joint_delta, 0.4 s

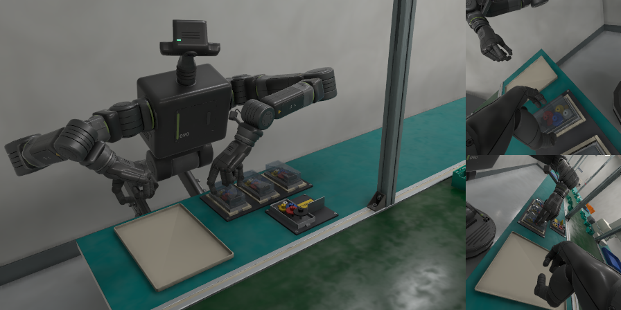R joints 114 72 -74 91 124 -90 -54, 500 -345 121, 0 0 -100, 17 98 0, 7, tips 18 31 107, 18 63 108, 6 43 74, -10 40 66, -21 39 60. L joints 121 21 -94 101 109 -52 -13, 471 -79 55, 0 1 -100, 0 100 1, 61, tips 15 -9 124, 24 -85 125, 7 -85 125, -10 -40 63, -22 -39 57. Torso joints 90. Base. Camera 1400 -604 661, -78 46 -43, 54 84 -7

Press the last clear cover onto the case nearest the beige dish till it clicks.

R501500501500500499501499t500500500i500499500m500500500r500500500l500500500 L534604525537558446456499t500500500i500500500m500500500r500500502l500500502 B500500500
